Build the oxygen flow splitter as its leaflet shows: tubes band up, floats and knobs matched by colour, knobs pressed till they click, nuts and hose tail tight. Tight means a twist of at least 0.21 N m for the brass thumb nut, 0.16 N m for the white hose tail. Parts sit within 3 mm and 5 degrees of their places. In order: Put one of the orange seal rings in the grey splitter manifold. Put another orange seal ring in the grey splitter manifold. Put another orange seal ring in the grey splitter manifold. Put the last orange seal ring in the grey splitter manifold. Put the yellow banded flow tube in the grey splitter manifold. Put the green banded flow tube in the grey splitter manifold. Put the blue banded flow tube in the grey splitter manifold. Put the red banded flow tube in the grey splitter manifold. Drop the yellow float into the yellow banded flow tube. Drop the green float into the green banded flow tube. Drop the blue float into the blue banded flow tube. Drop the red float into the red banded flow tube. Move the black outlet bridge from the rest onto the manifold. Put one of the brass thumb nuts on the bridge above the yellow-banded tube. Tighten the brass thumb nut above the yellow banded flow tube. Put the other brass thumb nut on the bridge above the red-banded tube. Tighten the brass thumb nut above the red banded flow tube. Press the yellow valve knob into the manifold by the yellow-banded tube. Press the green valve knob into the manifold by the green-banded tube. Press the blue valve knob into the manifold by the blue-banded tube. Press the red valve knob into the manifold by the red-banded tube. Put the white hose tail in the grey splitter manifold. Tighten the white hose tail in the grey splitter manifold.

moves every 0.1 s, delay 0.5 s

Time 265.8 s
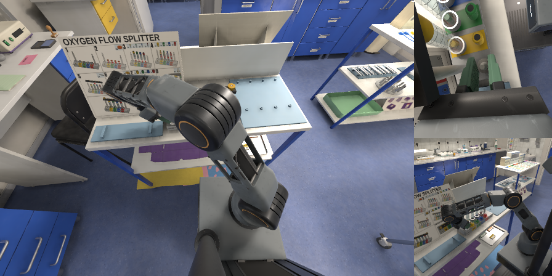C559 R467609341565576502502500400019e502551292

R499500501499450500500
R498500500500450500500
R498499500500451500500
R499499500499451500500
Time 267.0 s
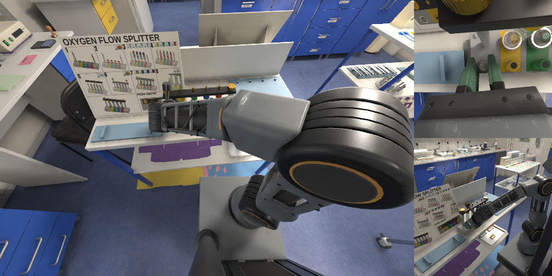C559 R466609341482577562596499528019e538533267

R499500500500483500500
R499500500500485500500
R499500499500489500481
hold
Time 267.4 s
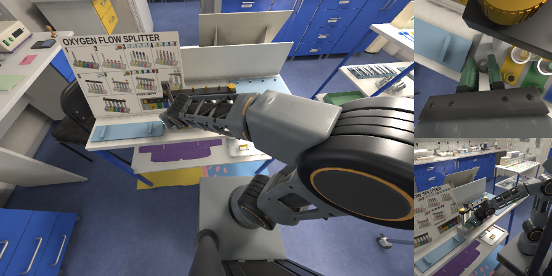C559 R466609341458577548575500566019e543533265

hold
R500500500
hold
hold
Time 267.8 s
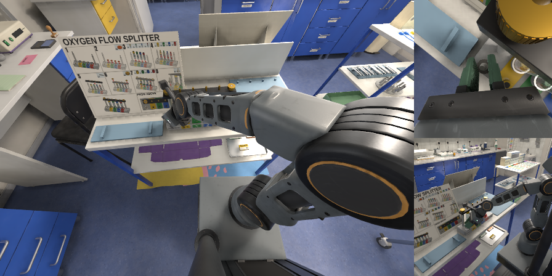C559 R466609341448577537558500581019e542533265

R500500500500501500500
R500500500500505500500
R500500500500510500500
R501500500500514500500
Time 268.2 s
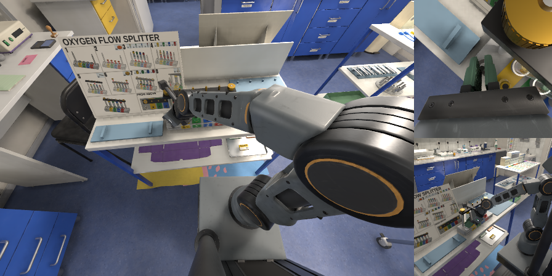C559 R466609341447577536556500583009e542533265

R501500500500517500500
R500500499500518500500
R500501499499519500500
R500501499499522501500
